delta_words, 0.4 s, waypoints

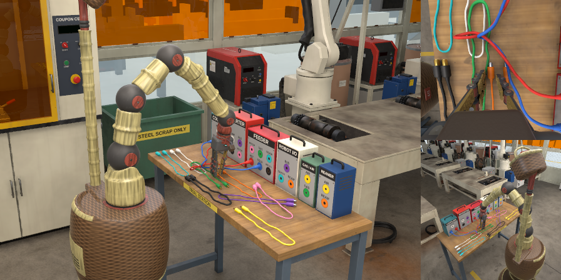R 41 929 2181, -13 98 13, 85 4 53, 26. Base. Camera 958, 0 34 94, 100 -1 0

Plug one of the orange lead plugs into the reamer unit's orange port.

R left 1 down 8 tipaway 0 close 26 B500500500
